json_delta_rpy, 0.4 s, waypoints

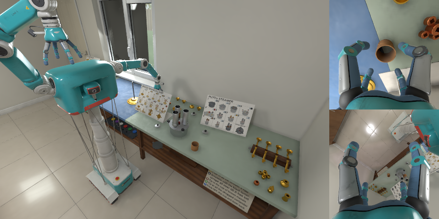R 364 -209 787, 0 0 -100, 0 100 0, 126, tips 0 -73 123, 72 0 123, 0 72 123, -72 0 123. L 38 799 98, 0 1 -100, 88 47 0, 82, tips 0 48 123, 48 0 123, 0 -48 123, -48 0 123. Base. Camera 1148 -481 970, -51 66 -55, 79 61 0

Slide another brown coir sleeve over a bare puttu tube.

{"right": {"position": {"x": 0.3, "y": 0.1, "z": -0.1}, "thumb": {"thumb_x": 0.0, "thumb_y": 0.1, "thumb_z": 0.0}, "index": {"index_x": -0.1, "index_y": 0.0, "index_z": 0.0}, "middle": {"middle_x": 0.0, "middle_y": -0.1, "middle_z": 0.0}, "ring": {"ring_x": 0.1, "ring_y": 0.0, "ring_z": 0.0}}, "left": {"position": {"x": 1.3, "y": -2.3, "z": -31.1}, "rotation": {"roll": -0.1, "pitch": 0.0, "yaw": 0.5}, "grip": 0.43, "thumb": {"thumb_x": 0.0, "thumb_y": -15.9, "thumb_z": -1.0}, "index": {"index_x": -21.5, "index_y": 0.0, "index_z": -2.0}, "middle": {"middle_x": 0.0, "middle_y": 20.5, "middle_z": -2.0}, "ring": {"ring_x": 20.5, "ring_y": 0.0, "ring_z": -2.0}}}
